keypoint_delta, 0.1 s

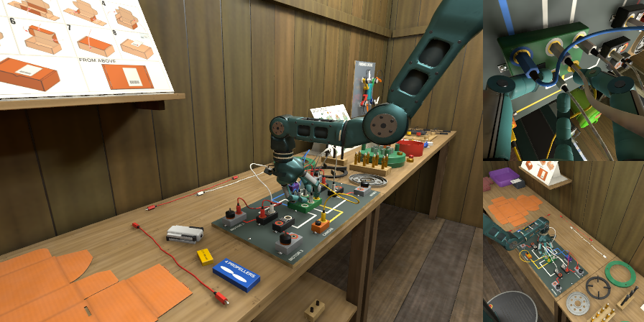R 207 335 795, 61 77 18, 74 -64 20, 30, tips 0 -25 153, 20 11 152, -20 11 152. Base. Camera 396, -1 27 96, 100 3 0

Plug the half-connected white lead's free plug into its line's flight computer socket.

R499504500496504497505496500t500492503i498499500m501499500 B500500500
